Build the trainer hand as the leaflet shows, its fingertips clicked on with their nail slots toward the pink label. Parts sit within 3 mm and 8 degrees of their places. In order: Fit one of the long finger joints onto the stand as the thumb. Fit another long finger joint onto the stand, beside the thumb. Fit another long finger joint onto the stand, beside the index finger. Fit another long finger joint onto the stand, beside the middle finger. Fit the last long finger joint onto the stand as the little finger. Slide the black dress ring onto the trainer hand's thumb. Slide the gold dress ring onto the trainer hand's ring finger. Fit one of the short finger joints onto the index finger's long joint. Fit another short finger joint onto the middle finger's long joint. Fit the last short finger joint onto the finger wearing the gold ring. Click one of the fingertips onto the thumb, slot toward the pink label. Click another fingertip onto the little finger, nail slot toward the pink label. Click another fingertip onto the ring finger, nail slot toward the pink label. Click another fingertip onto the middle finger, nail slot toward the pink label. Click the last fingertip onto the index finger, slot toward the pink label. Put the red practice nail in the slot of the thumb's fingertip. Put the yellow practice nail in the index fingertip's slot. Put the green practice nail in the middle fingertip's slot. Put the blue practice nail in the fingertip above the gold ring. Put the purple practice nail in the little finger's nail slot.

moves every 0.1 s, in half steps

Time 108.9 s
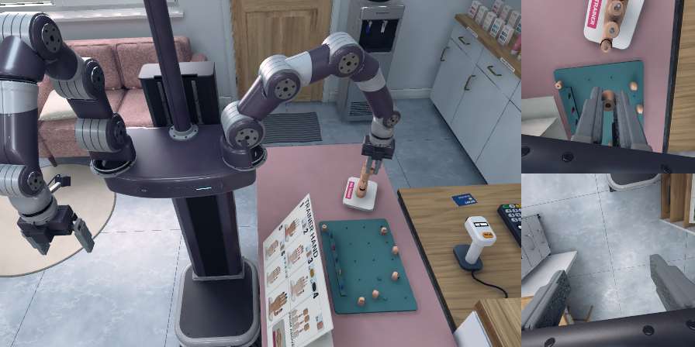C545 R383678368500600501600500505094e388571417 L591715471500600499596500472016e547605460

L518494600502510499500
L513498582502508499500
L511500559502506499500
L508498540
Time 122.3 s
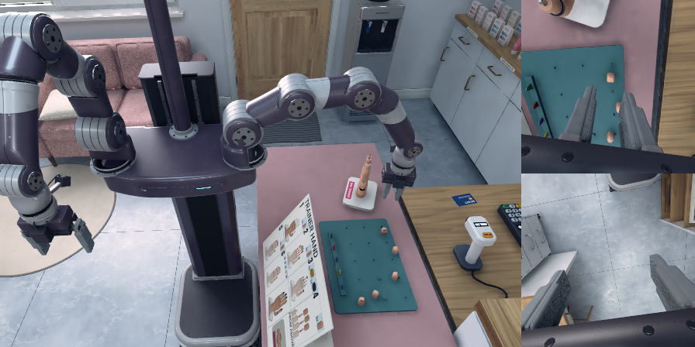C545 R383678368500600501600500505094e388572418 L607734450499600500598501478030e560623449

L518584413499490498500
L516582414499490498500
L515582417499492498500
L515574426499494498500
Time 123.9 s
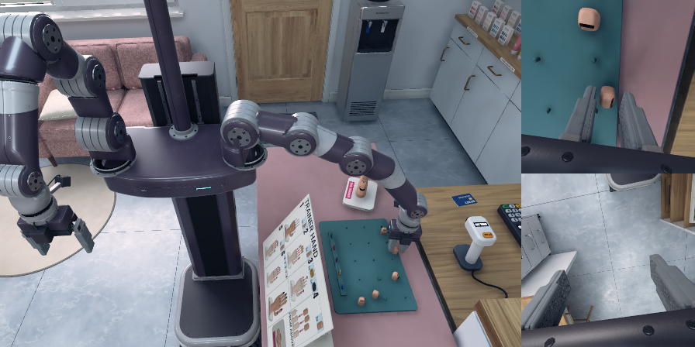C545 R383678368500600501600500505094e388572418 L612768424500600500599500485030e561665432

Re499498498 L498516501e498520501
L498504501
hold
hold
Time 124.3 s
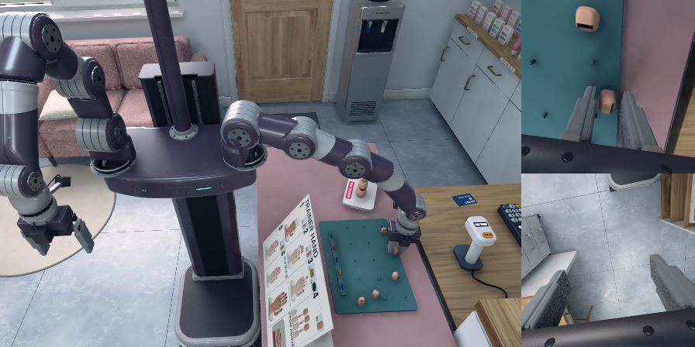C545 R383678368500600501600500505094e388571417 L612771424500600500599500485030e560668432

hold
L498498501500500500470
hold
hold
hold
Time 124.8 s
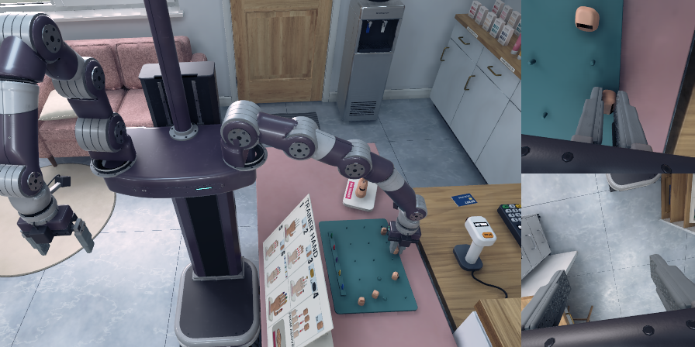C545 R383678368500600501600500505094e388571417 L612771424500600500599500485016e560668432

hold
hold
hold
hold
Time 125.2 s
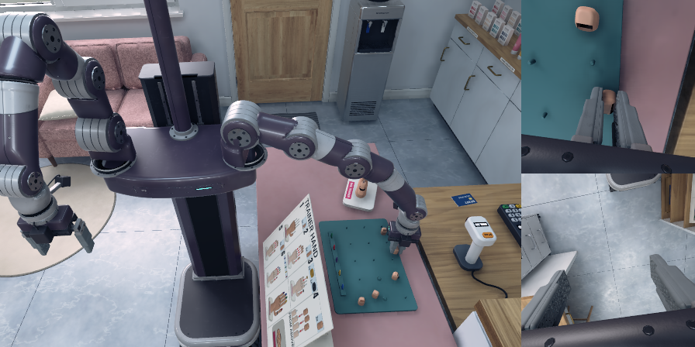C545 R383678368500600501600500505094e388571417 L612771424500600500599500485016e560668432

L496498502
hold
hold
hold
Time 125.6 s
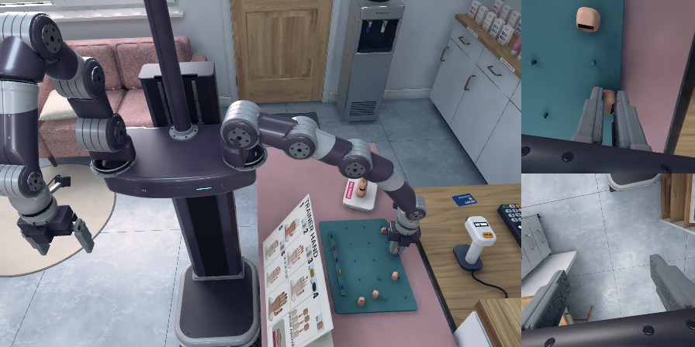C545 R383678368500600501600500505094e388571417 L612771424500600500599500485016e560668432

L499476503
L496452506500498500500
L489428519500486500500
L483416533500472500500
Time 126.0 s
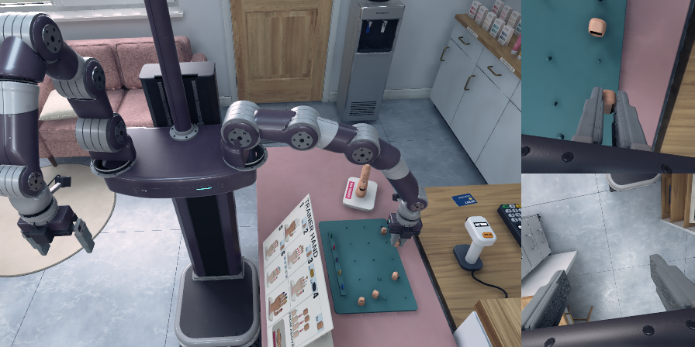C545 R383678368500600501600500505094e388571417 L611760427501600500600499493016e563655433

L480416541501450502500
L479426544499432503500
L482436540499426503500
L484442536501424502500
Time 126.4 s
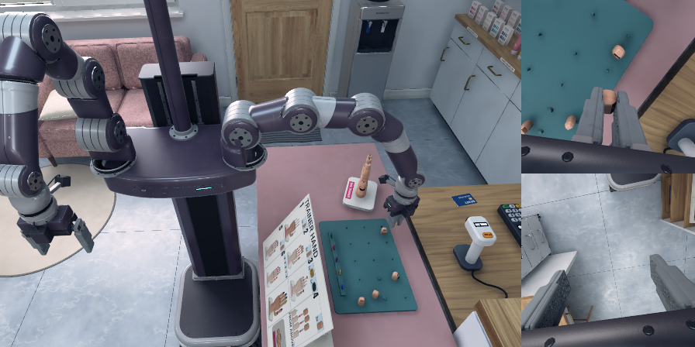C545 R383678368500600501600500505094e388571417 L608745436501600499591499541016e563635438

L483448535501424502500
L484450532501426502500
L486452531501426502500
L486454531501426502500
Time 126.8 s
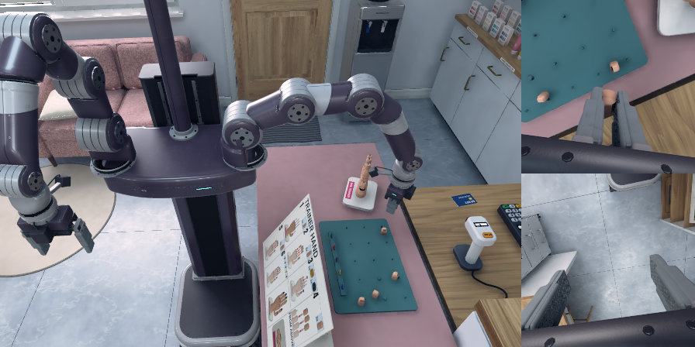C545 R383678368500600501600500505094e388571417 L605734443501600500554500584016e560624442

L486454531501424502500
L484456532501426502500
L484458532500426500500
L484460536500426500500
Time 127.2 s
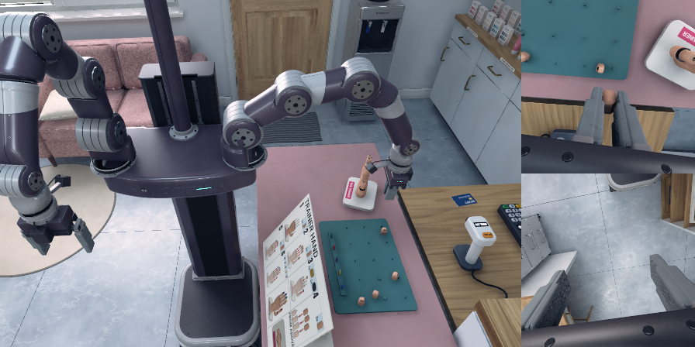C545 R383678368500600501600500505094e388571417 L602725450501600500499500600016e557615447

L482464540501426502500
L480468541501426502500
L480470545500424500500
L478472551500426500500
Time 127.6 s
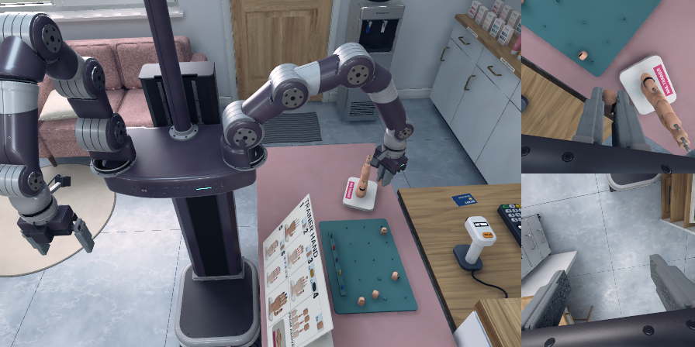C545 R383678368500600501600500505094e388571417 L598718460501600500445500584016e553609452

L476476556500428500500
L473482560501430502500
L473486560501436502500
L476492556500448500500
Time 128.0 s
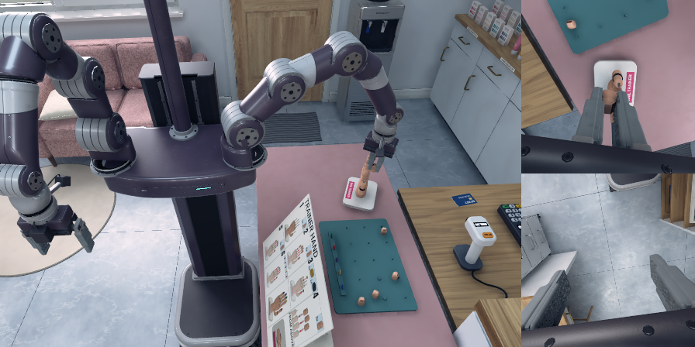C545 R383678368500600501600500505094e388571417 L593715473500600500411500546016e550605460

L481496547500464500500
L483498535503480501500
L490498516
L495498503500498500500
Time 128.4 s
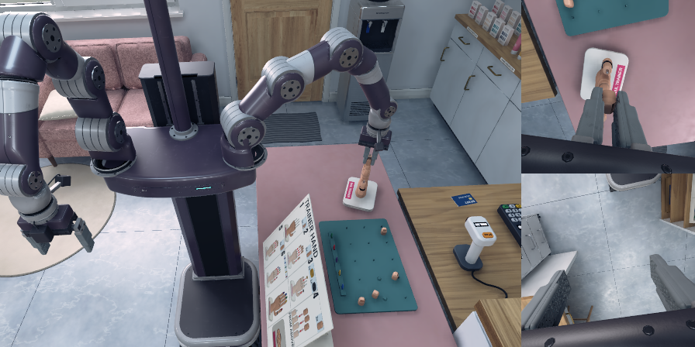C545 R383678368500600501600500505094e388571417 L590715479500600500406500534016e548604464

L497498499500500500500
hold
hold
L499504498
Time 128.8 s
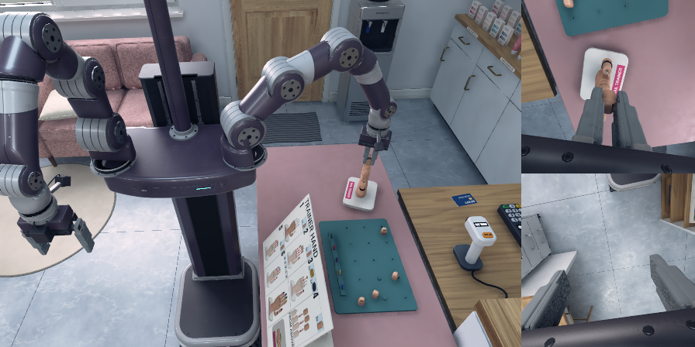C545 R383678368500600501600500505094e388571417 L590715479500600500406500534016e548604465

L498510496
L498520496
L499530498
L498536501
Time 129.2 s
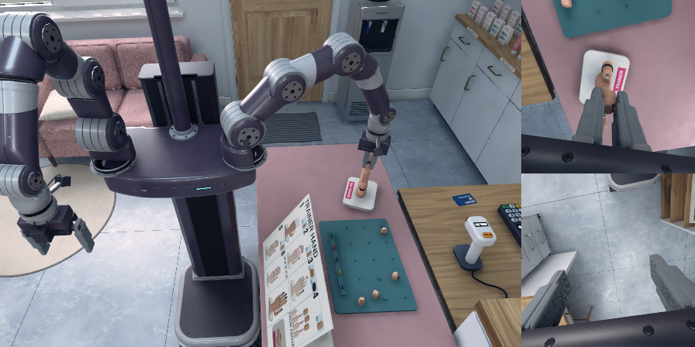C545 R383678368500600501600500505094e388571417 L590721479499600500406499534016e550608465

L497540499
L497540499
L498540501
L497534499
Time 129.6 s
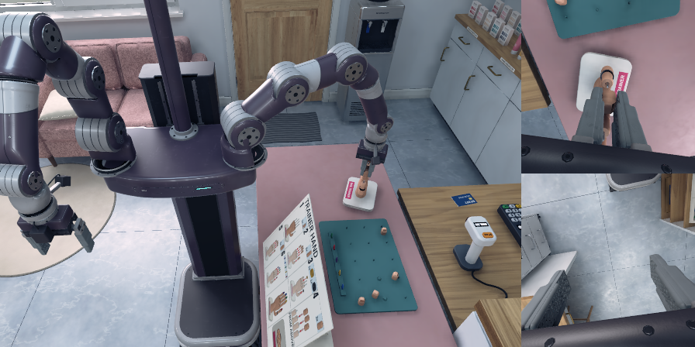C545 R383678368500600501600500505094e388571417 L590729479499600500406499534016e553615466

L497524499
L497512499
hold
hold
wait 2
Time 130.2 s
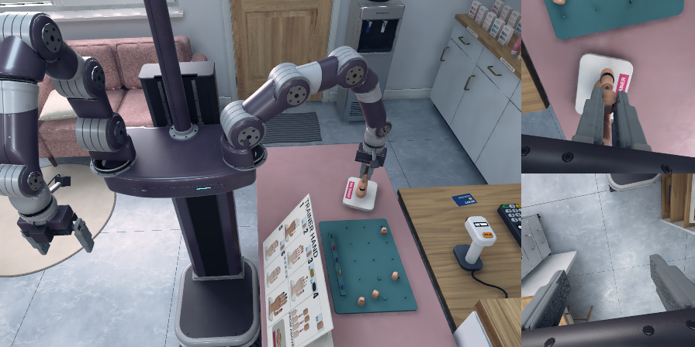C545 R383678368500600501600500505094e388571417 L590733479500600500406500534016e554617466

L499502498
L498506496
L499508498
L499508503499502498500
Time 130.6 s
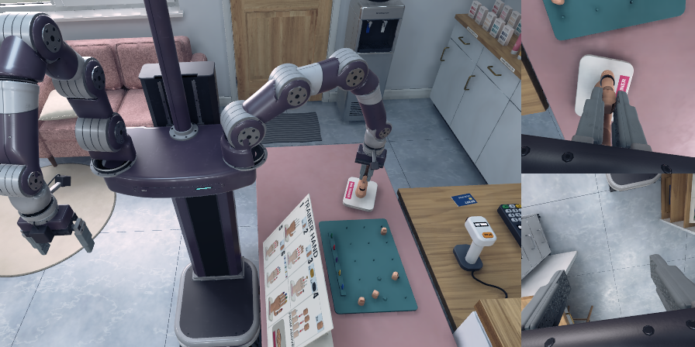C545 R383678368500600501600500505094e388571417 L590735478500600500406500534016e554619466

L499508503
L498508501
L498506501
hold
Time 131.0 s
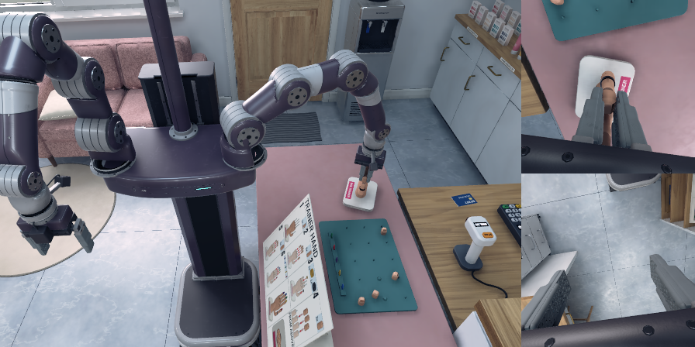C545 R383678368500600501600500505094e388571417 L590736479500600500406500535016e554620467

hold
hold
L498506501
L498510501
L498512501
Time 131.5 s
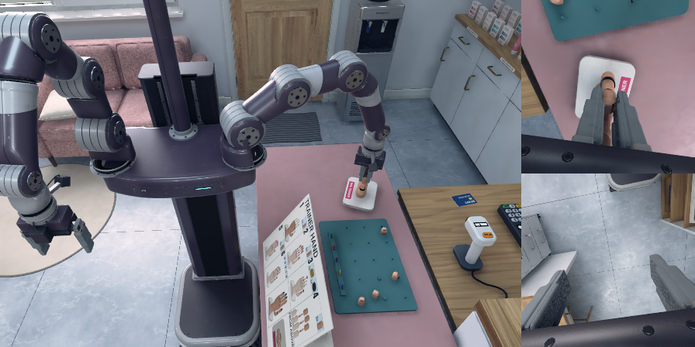C545 R383678368500600501600500505094e388571417 L590737479500600500406501535016e555621467

L498512501
L498508501
L498506501
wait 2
L498500501
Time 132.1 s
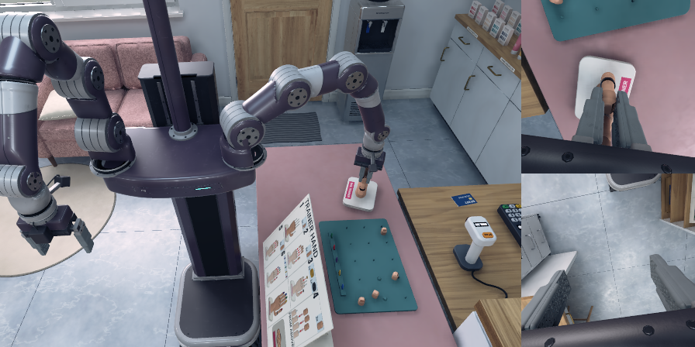C545 R383678368500600501600500505094e388571417 L590737479501600500406501535016e555621467

L498496501
hold
hold
hold
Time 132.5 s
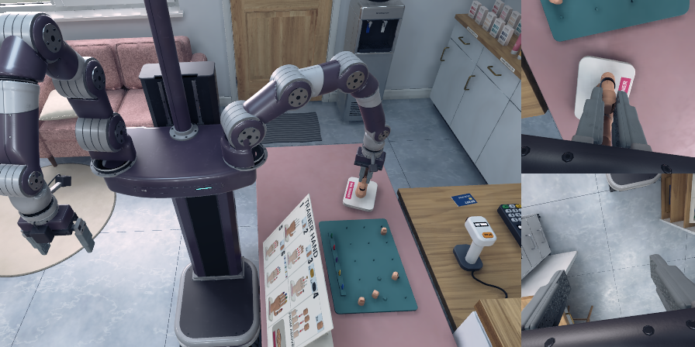C545 R383678368500600501600500505094e388571418 L590737479500600500406500535016e555621467

hold
L498498501500500500514
L498498501500500500511
hold
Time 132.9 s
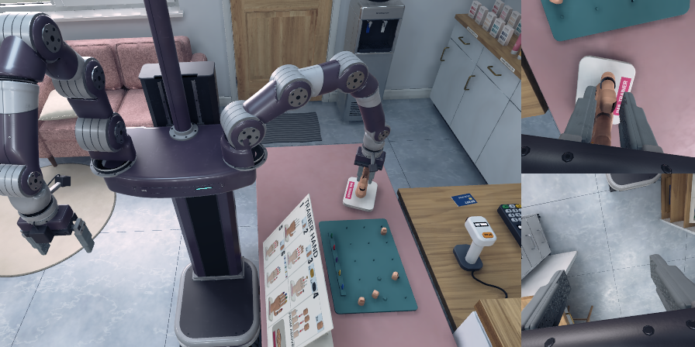C545 R383678368500600501600500505094e388571417 L590737479500600500406500535027e555621467

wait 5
L499498498
hold
hold
hold
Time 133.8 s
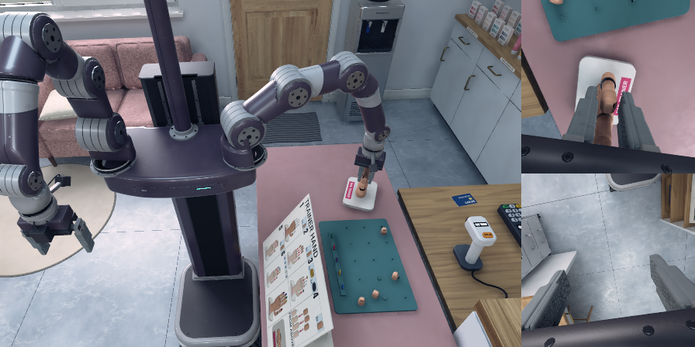C545 R383678368500600501600500505094e388571417 L591737479500600500406500535027e555621467

L497478499
L499458498
L500448491
L506452481501502502500
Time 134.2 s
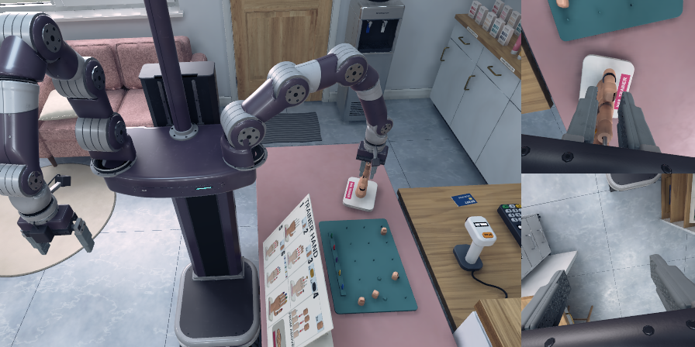C545 R383678368500600501600500505094e388571417 L591729477500600500406501535027e553615466

L517470461501512502500
L529490441500526500500
L535512430500546500500
L535526425500564500503
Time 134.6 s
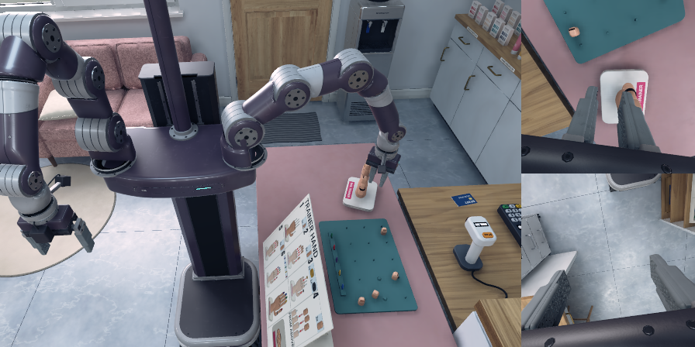C545 R383678368500600501600500505094e388571417 L597728466500600501415500553027e555615458

L531538432497572499500
L526548443497572499500
L521556452499572498500
L517562461499570498500
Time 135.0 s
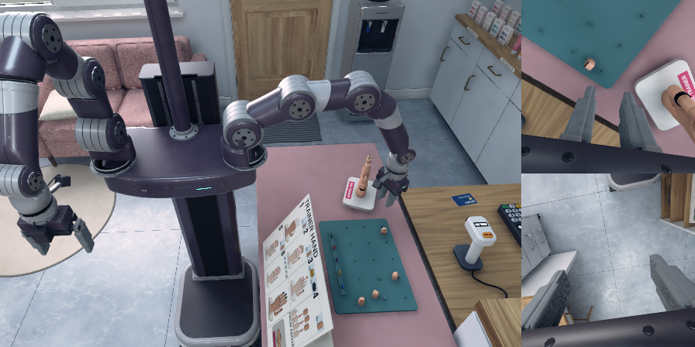C545 R383678368500600501600500505094e388571417 L604740452500600500461499592030e560626449

L515572466499570498500
L513578472499568498500
L511576477499556498500
L508568480499542498500
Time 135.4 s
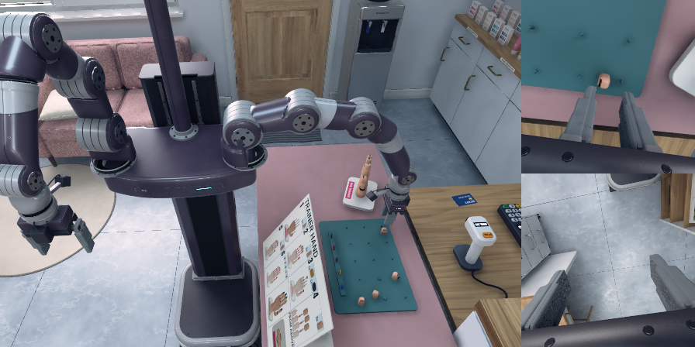C545 R383678368500600501600500505094e388571417 L607757446499600500506500600030e563643445

L503552488499524498500
L500534496499508498500
L498518501
hold
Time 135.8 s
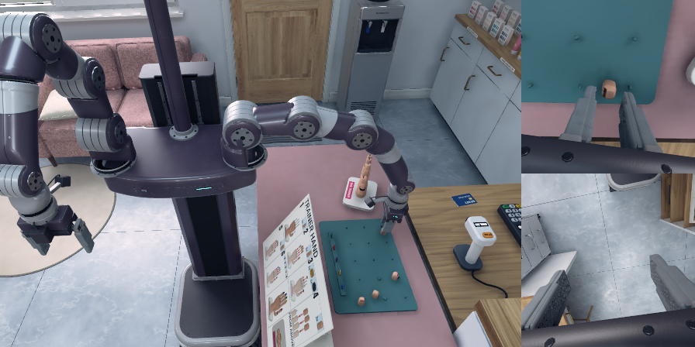C545 R383678368500600501600500505094e388571417 L607763445499600500513500599030e563652444

hold
hold
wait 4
L498512501
L496528502
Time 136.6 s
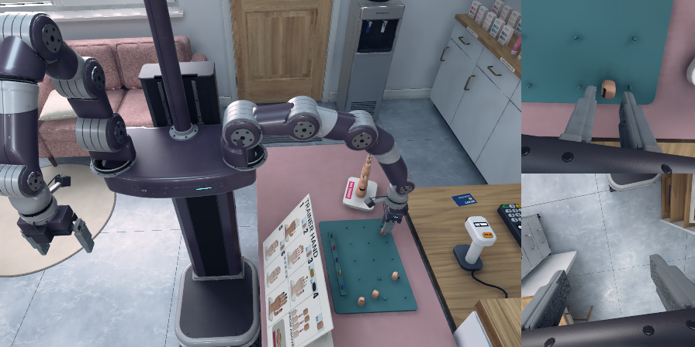C545 R383678368500600501600500505094e388571417 L607765445500600500513500599030e563653444

L498532501
L500528500
L498516501
hold
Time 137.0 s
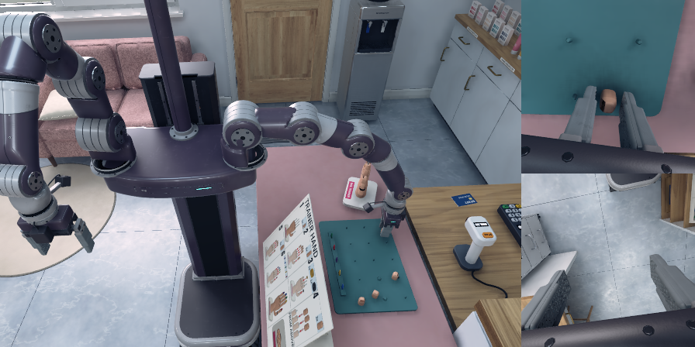C545 R383678368500600501600500505094e388571417 L607771445499600500513500599030e562660444

hold
hold
hold
L500498500499500498470
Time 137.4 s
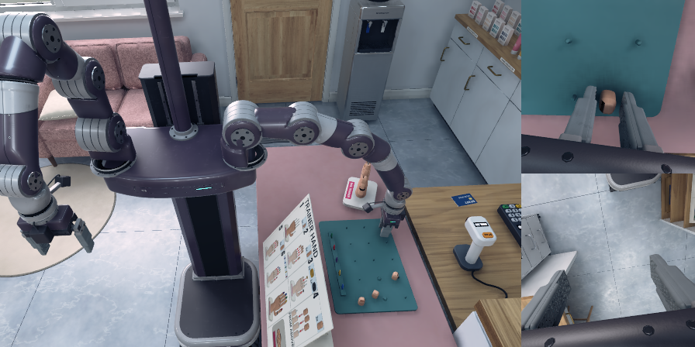C545 R383678368500600501600500505094e388571417 L607771445500600500513500599030e562660444

hold
L498498501500500500500
hold
hold
hold
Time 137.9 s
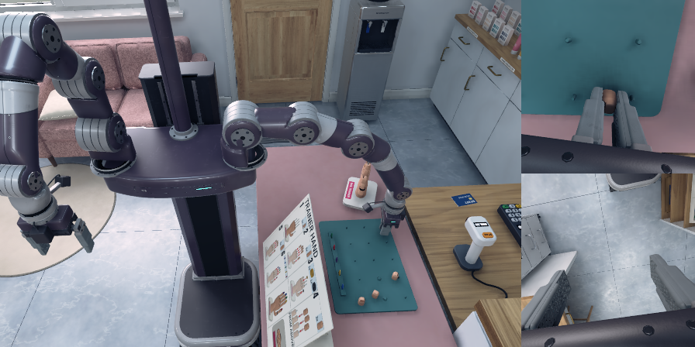C545 R383678368500600501600500505094e388571417 L607771445500600500513500599016e562660444

L497478499
L498454501
L497426508500506500500
L495406513500516500500
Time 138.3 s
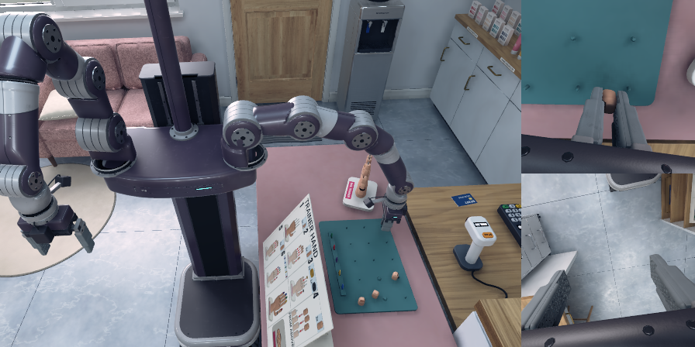C545 R383678368500600501600500505094e388571417 L607762445501600500515500599016e563650445

L495392518501534502500
L493388523499550503500
L495388527499562503500
L494392529501570502500
